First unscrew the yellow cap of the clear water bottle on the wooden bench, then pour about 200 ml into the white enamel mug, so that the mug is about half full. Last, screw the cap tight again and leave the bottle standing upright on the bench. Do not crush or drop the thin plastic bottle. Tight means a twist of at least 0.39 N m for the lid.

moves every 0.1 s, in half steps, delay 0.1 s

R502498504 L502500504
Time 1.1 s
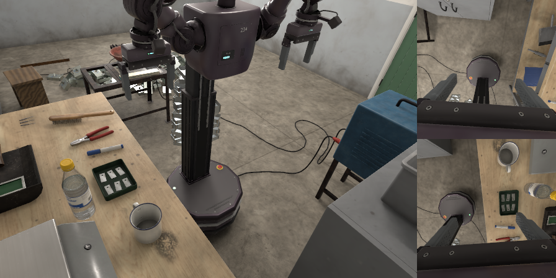C539 R466591407500600500417500444110e439523479 L575585455500600500417500444110e590519532

R499500504497502500500 L500500503500514500500
R496504502e496502504 L499500501500536500494
R492510500493504499500e488506508 L497500500500564500500
R489514500487508499500 L497502497500588500490
R483522501484510499500 L496502496500600500500
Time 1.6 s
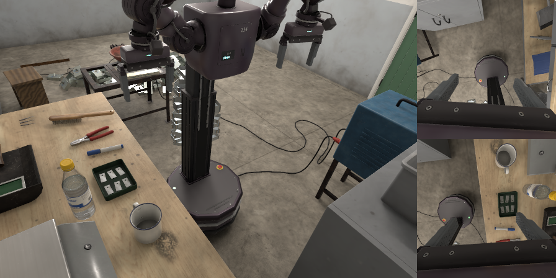C539 R464593407500600494415497447110e435525481 L575585454500600500401500487100e586518533

R480528498482512499500 L494500497499604501496
R476532497477516498500 L496500496499606501500e487498499
R474536495474518498500 L497502494499606499496
R473538494473518497500 L497502494499606499500e488502492
R470540494472518498500 L497502497500604500496
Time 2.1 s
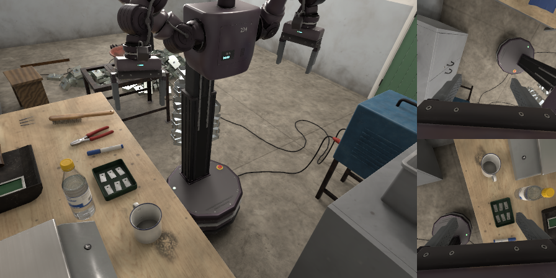C539 R458602405500597476409490460110e423535487 L573586452500600500429500571092e583516534

R470538494472518498500 L496504496500604500500e493502490
R472538495472520498500 L496502496500606500496e494504489
R472538495472520498500 L497502494500606500500
R470538497473518497500 L498502496500604500497e490502493
R467536497473518497500 L497502497499604501500
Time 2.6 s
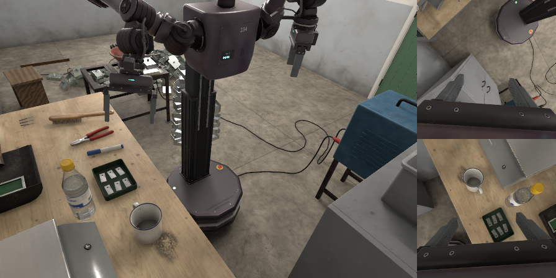C539 R450613402496587451403484481110e412546497 L572587449500600500522500597081e581516533

R467536497472520498500e481540529 L496502496499606501496e494504492
R470536497472520498500e481544526 L496502496499606499500
R470536494472518498500e488530524 L494502495500604500496e490504490
R467536497472518498500 L496500496500604500500e494504489
R469536498472518498500 L497502494499604501496
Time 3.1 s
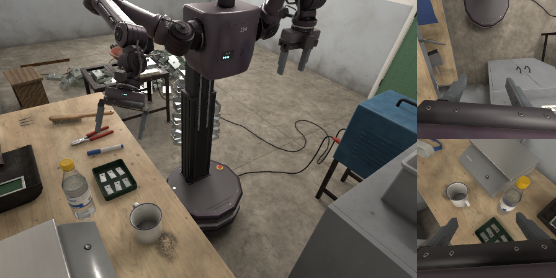C539 R440625400486570430401486506110e408556508 L570588447500600500597500523073e578517532

R469534498472518498500 L498502496500606500500e493502493
R467534497472518498500 L497500497499606499496
R467536497473518497500 L496502496500606500500e493504493
R469536498473518497500 L496502496500606500496
R470532500474518498500 L496502493499604501500e495506490
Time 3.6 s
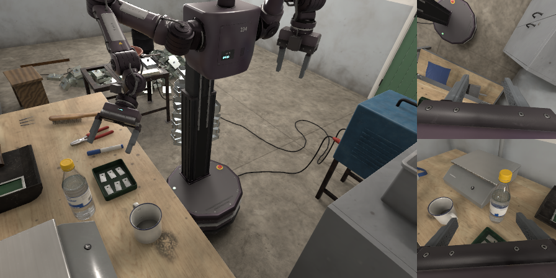C539 R431636398474550417404493526110e406561511 L569588445500600500570500429061e576517531

R470528500476516499500 L497502494500604500496e498506487
R476524499479514499500 L498502496500606500500
R480518501484512499500 L497502494500606500500e491504492
R486512503487508499500 L496500499500590500500
R490506502490506499500 L497500500500568500500e497506492
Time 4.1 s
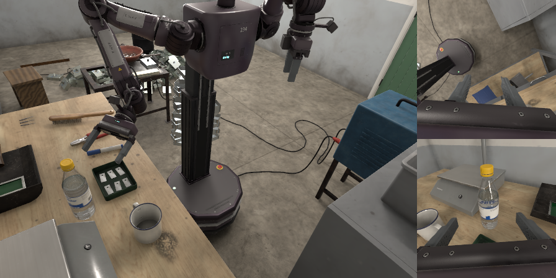C539 R424643398464537414408499539110e405564498 L568589442500600500482500402057e575517530

R496502502494502500500 L500500503500542500500
R500498503 L500500503500518500497
L502498504500504500497
L502498504500498500497
L500498503500498500497
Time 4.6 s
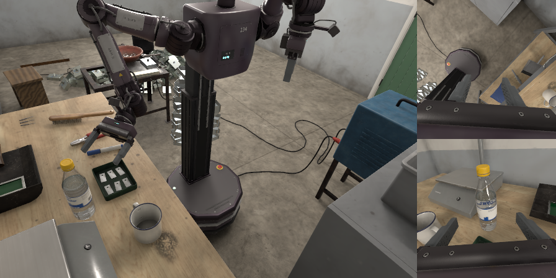C539 R424643398463535414408500540110e405564495 L568589442500600500463500407054e574518529

R500498503
hold
L502500504
hold
hold
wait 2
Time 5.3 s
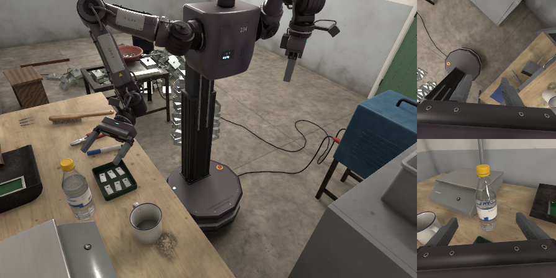C539 R424643398463535414408500539110e405564495 L568589442500600500463500407054e574518529

R502498504 L500498506
R502496507 L500498508
hold
hold
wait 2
R497504494
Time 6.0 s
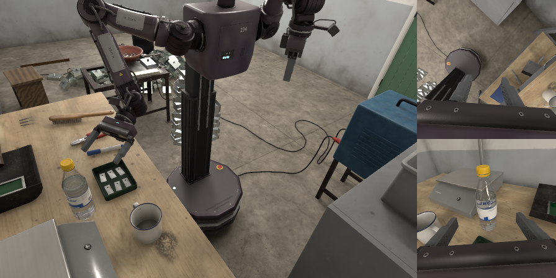C539 R424643399463535414408500540110e405564496 L568589443500600500463500407054e575517530

R492510485
R488518472
R483526460499500499497
R477530446
R472530439
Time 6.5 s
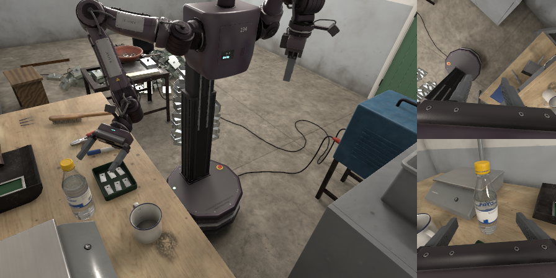C539 R420648390463534414408500539110e405569489 L568589443500600500463500407054e575517530

R472526439
R477518443 L502498504
R478510453500500500497
R483506465
R488502478501500501497
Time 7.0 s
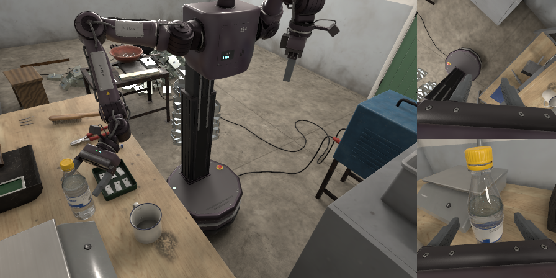C539 R413654374463534414408500540104e406575481 L568589443500600500463500407054e575517530

R494500486
R497498494500502500497
hold
R500498503500500500497
hold
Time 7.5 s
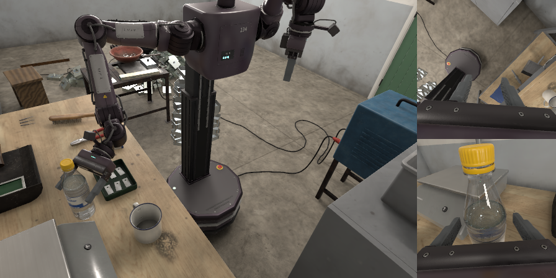C539 R412655370462534414408500540095e406576480 L568589443500600500463500407054e575517530

R500498503500500500497
hold
R502496504499500501497
hold
R500498503500500500497
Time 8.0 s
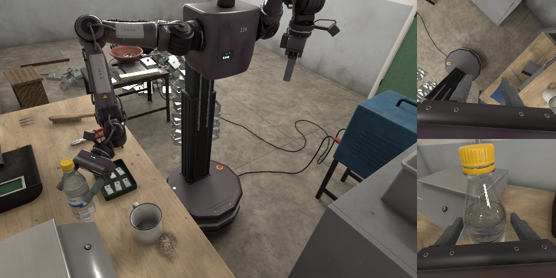C539 R412655370462534414408499540089e406576480 L568589443500600500463500407054e575517530

hold
R500496503499500499497
hold
R502498504500500500497
hold
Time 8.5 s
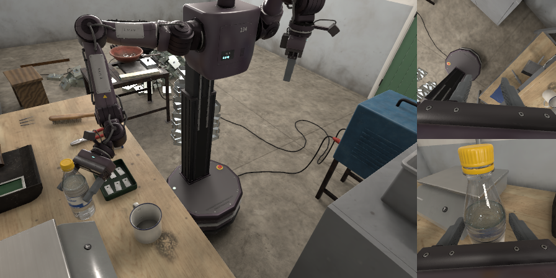C539 R412655370462534414408500540083e406576480 L568589443500600500463500407054e575517530

R500498503500500500497
hold
R500498503500500500497
hold
R500496503500500500497
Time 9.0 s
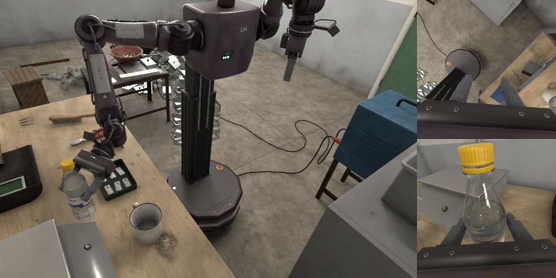C539 R412655370462534414408500540074e406576480 L568589443500600500463500407054e575517530

hold
R502498504499500501497
hold
R501498501500500500497
hold
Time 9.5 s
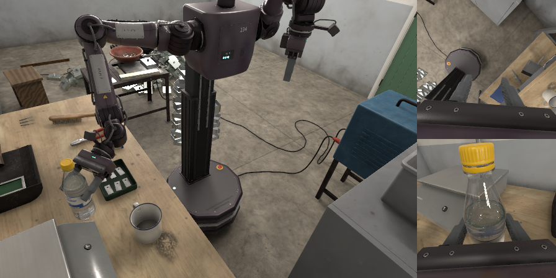C539 R412655371462534414408500540065e406576480 L568589443500600500463500407054e575517530

R500496503500500500497
hold
R502496504500500500497
hold
hold
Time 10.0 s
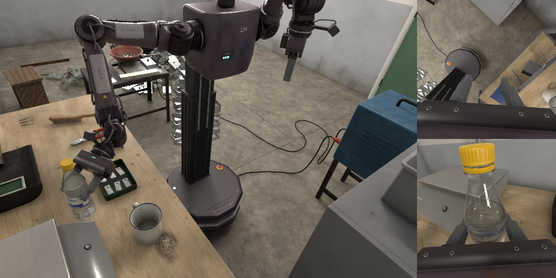C539 R412655370462534414408500540061e406576480 L568589443500600500463500407054e575517530

hold
hold
hold
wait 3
R502484504
R503470506
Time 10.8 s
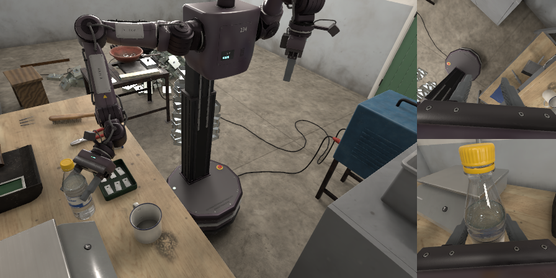C539 R412655370462535414408500540061e406576480 L568589443500600500463500407054e575517530

R507448507
R509430508e492494541
R512414508e491502551
R514410508497498500500
R530418506497496500500
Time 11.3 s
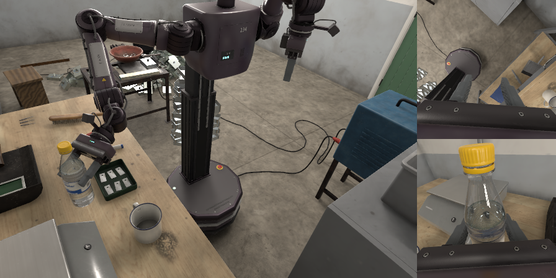C539 R414638371462534414408500540061e404574490 L568589443500600500463500407054e575517530

R548434504500492500500
R571456500500488500500
R589476498499484499500
R603488498500480500500
R610494499499478501500
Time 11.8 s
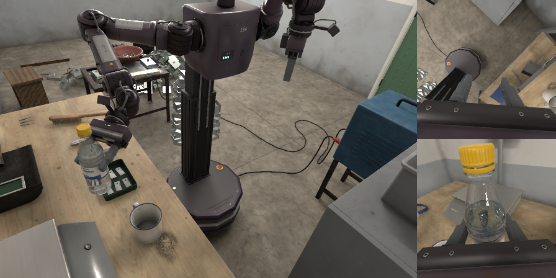C539 R432626371472535410404500529061e403576494 L568589443500600500463500407054e575517530

R613498502497478500500
R613500507499478499500
R611498513500478500500
R611498519500478500500
R611498524500478500500
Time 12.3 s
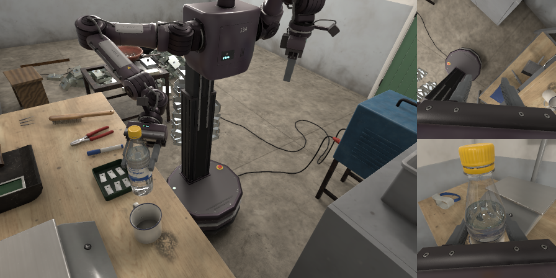C539 R466627373494534406400500507061e405578481 L568589443500600500463500407054e575517530

R611498530500476500500
R609498533499476501500
R607498537499478499500
R605498540499478499500
R602500546500478500500
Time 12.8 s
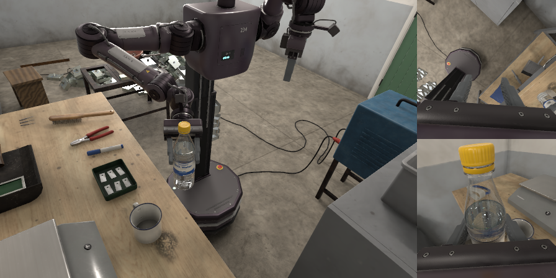C539 R494627380512534407401500487061e409580471 L568589443500600500463500407054e575517530

R601500553500480500500
R600498557500480500500
R600498560499478499500
R597498560499478499500
R593500565500480500500
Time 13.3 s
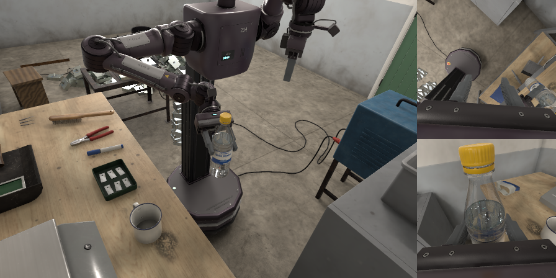C539 R521628395531534411405500467061e417585457 L568589443500600500463500407054e574517530

R592498566499480501500e557526441
R592500572499480499500e575524434
R588498573499480499500e589514427
R581502578500482500500e616488422
R576498576499482499500e637450426
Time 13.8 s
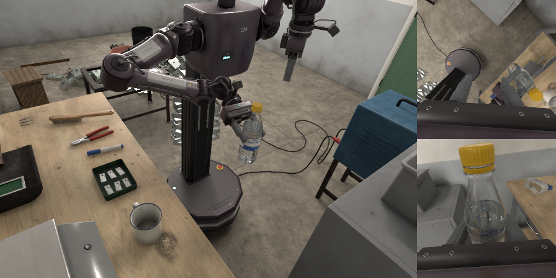C539 R546628413547535419413500450061e435592440 L568589443500600500463500407054e574517530

R575498578499484499500e642430444
R576498579499484499500e635440467
R571500577499484501500e608474483
R560500567500486500500e579502491
R543498551500490500500
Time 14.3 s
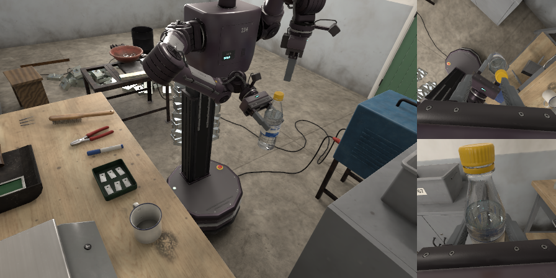C539 R566629433559534427422500437061e472577427 L568589443500600500463500407054e574517530

R527498536500492500500
R513498521
hold
hold
hold
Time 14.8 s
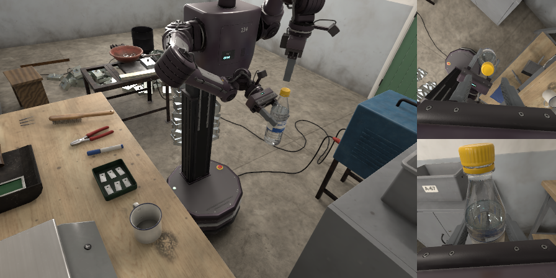C539 R572629438562535430425500434061e480579427 L568589443500600500463500407054e574517530

hold
hold
R499500507
R496502507
hold
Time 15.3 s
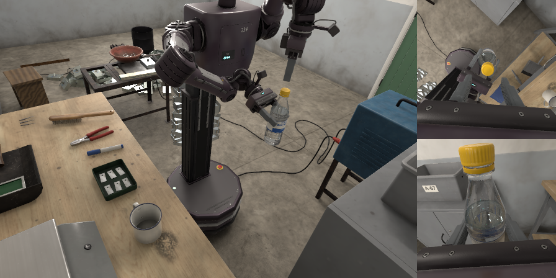C539 R572629438562535430425500434061e480578427 L568589443500600500463500407054e574517530

hold
hold
L500508503499500501496
R500498506 L500520503
L500532503500500500494
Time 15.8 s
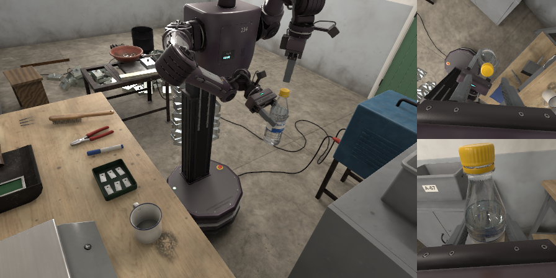C539 R572630438562535430425500434061e481578427 L568592442500600500463500407054e575518529

L501542501
L501544501e520516475
L500538503e522516477
L502526504
L500514506
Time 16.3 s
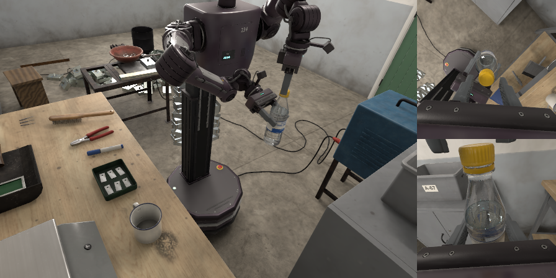C539 R572630438562535430425500434061e481577427 L568602442500600500463500407048e579520525

L500506506
hold
hold
L500498503500500500494
hold
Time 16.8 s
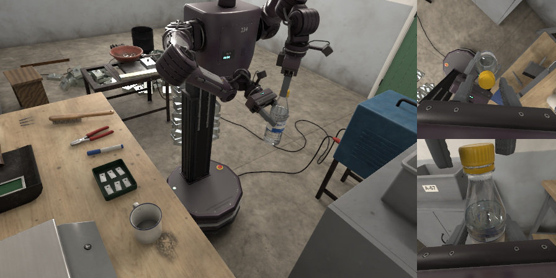C539 R572630438562535430425500434061e481577427 L568603442500600500463500407048e580520525

hold
hold
hold
L500498506500500500494
hold
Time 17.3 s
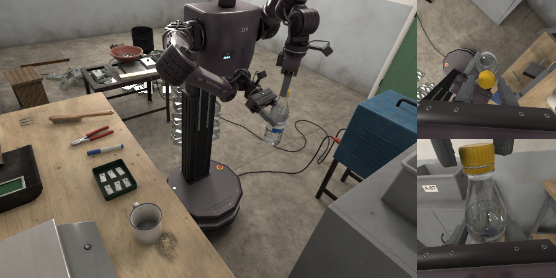C539 R572630438562535430425500434061e481577427 L568603442500600500463500407036e580520525

L500498503500500500494
hold
L502498504497500500494
hold
L502498504500500500494
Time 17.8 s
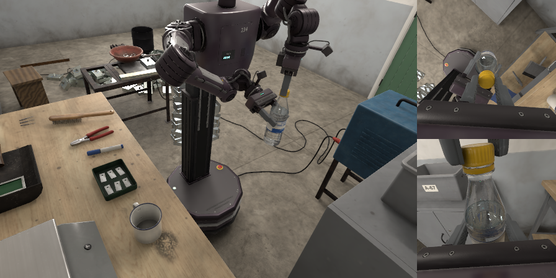C539 R572630438562534430425500434061e481577427 L568603442500600500463500407030e580520525

hold
hold
L500498503499490499500
L500498503499480499500
L502498504500468500500
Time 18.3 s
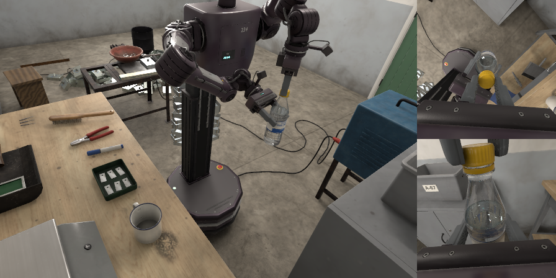C539 R572630438563534430426500433062e481578427 L568603442500600500467500406030e580520525

L500498503499456501500
L501498501497442500500
L503496503499426499500
L500496503497408500500
L500496503497394500500
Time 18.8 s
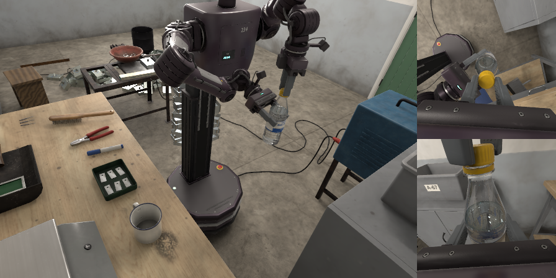C539 R572630439564534431426500432062e480578427 L568603442500600501518501402030e582522523

L502498504499390499500
L502498504499392499500
L500498503499392501500
L499498504499392501500
L500498506500394500500e503510491
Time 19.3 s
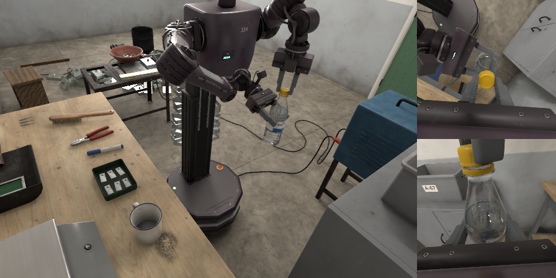C539 R572629438562534430425499433062e481577427 L568603442500600500594500466030e588527518

L500498506500394500500e494498500
L499498507500392500500e497500497
L500498506500392500500e497504494
L500498503500392500500e496506493
L500498503500392500500e496504493
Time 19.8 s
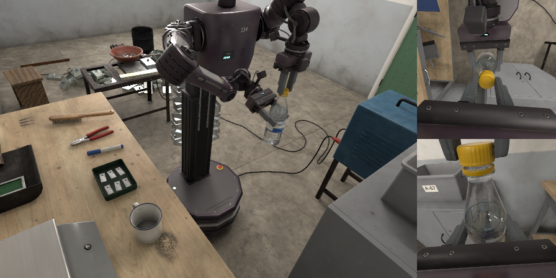C539 R572629438562534430425500434062e481577427 L568603442500600500570500571030e589528518

L499498504500392500500e496502496
L499498504500392500500e494500497
L499496504500392500500e494502495
L499496504500392500500e494502495
L500498503500392500500e497504494
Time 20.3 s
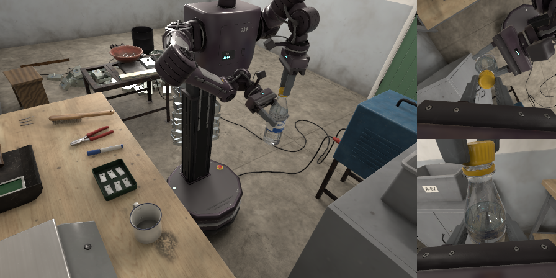C539 R572629438563534430425501434062e481578427 L568602442500600500474500597030e588528518

L500498503500392500500e497504494
L500498503500392500500e494502497
L500496503500392500500e496502496
L499496504500392500500e497504494
L500496503499392499500e496504496
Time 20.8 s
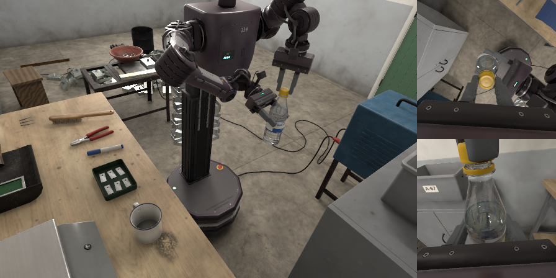C539 R572630438563535430425501434062e480578427 L568602442500600501404500527030e588528518

L500498503499392499500e500506494
L500498503499398501500e501506493
L500494503499438501500
L500490503499480501500
L500492506500496500500
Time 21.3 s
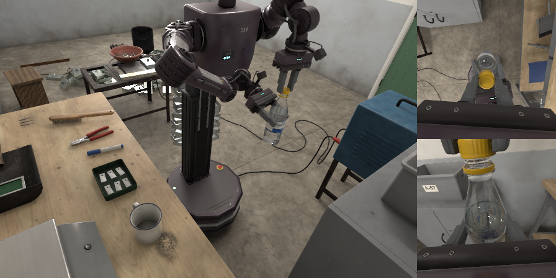C539 R572630438562535430425500434062e481578427 L568601442500600500409500459030e588528518

L500496506
hold
hold
L502490504
R499498504 L502482504
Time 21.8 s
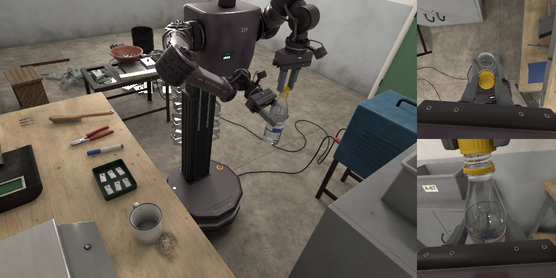C539 R572630438562535430425500434062e481578427 L568601442500600500409500458030e588528518

R493498502499502499500 L499480504
R486500495500502497500 L499482504
R474502481501504496500 L502488504
R458506463504508493500
R443506447504512490500
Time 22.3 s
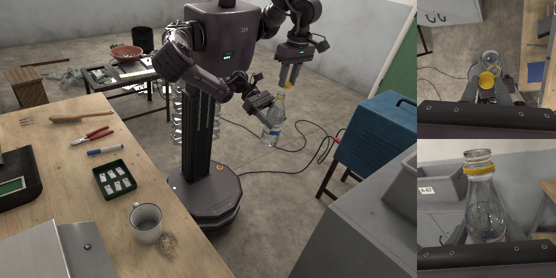C539 R566630433561533428423504436062e475575427 L568597442500600500409500459030e585527518

R431510436505514488500e390542510
R428510433507514487500e344586530
R424512432507516487500e339580555
R424510429505516488500e358548570
R424510429505514488500e381518572
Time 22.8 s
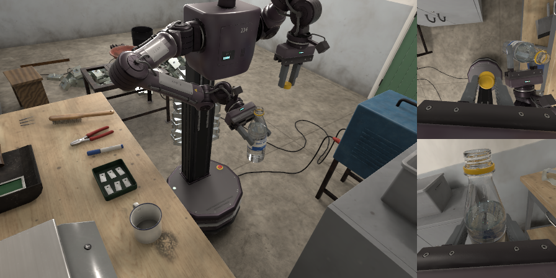C539 R547634412554531422416517448062e439589438 L568597442500600500409500459030e585527518

R425510428507514487500e408498567
R425510428507514487500
R424510426507516487500 L502500504
R424510426505516486500
R424510426505516486500
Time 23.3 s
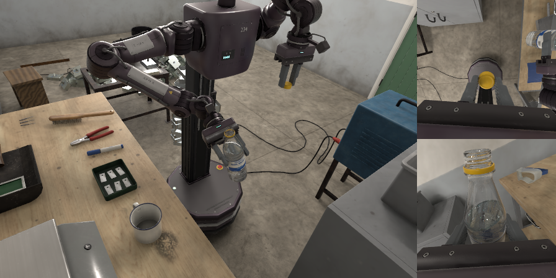C539 R526638390546530417413531462062e420587454 L568597442500600500409500459030e586526518

R424508426507514487500
R425506428505514488500
R427508429505516488500
R433510435506514484500
R441512446506512481500
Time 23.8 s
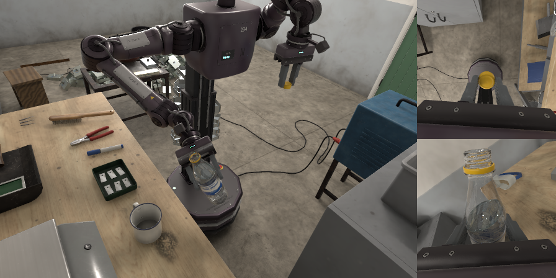C539 R505641369539530413413544477062e415585460 L568597442500600500409500459030e586526518

R456512462508508477500
R471514476506506473500
R483518489507504469500
R494520500507500466500
R497518503506500464500
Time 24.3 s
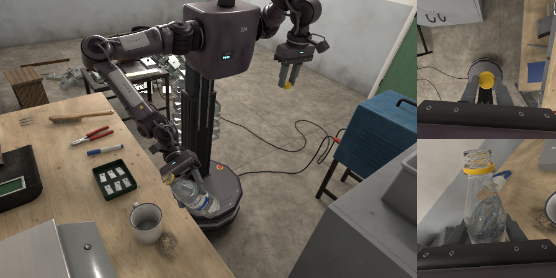C539 R498646362541526413426565484062e415585459 L568597442500600500409500459030e586526518

R497514503506500464500
R499514504507500463500
R500510503507500463500
R502508504506500470500
R502504504505500474500
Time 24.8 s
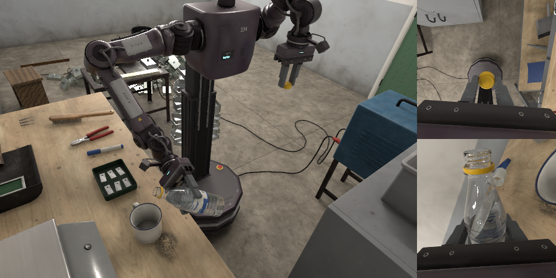C539 R497651362549517414452587490062e419588455 L568597442500600500409500459030e586526518

R503502506505500480500
R502502504504502487500
hold
R502496504500500497500
hold
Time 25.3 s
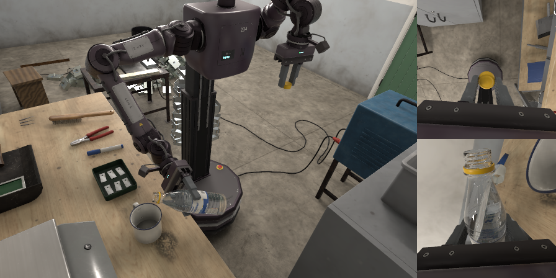C539 R498653362550513415464593493062e421589453 L568597442500600500409500459030e586526518

hold
hold
hold
R500494503
R501492501
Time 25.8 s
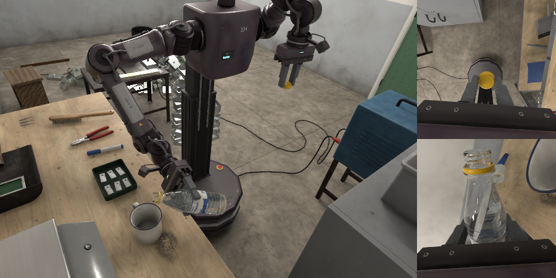C539 R498653362550513415464593493062e421589453 L568597442500600500409500459030e586526518

hold
R500496503
hold
hold
hold
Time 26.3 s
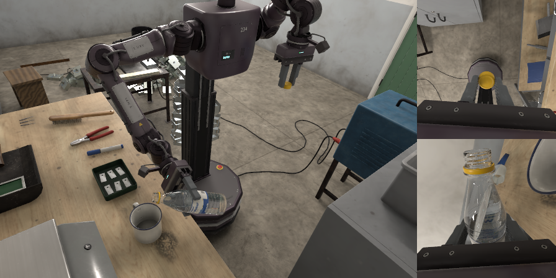C539 R498652362550513415464593493062e421589453 L568597442500600500409500459030e586526518

hold
hold
hold
hold
hold
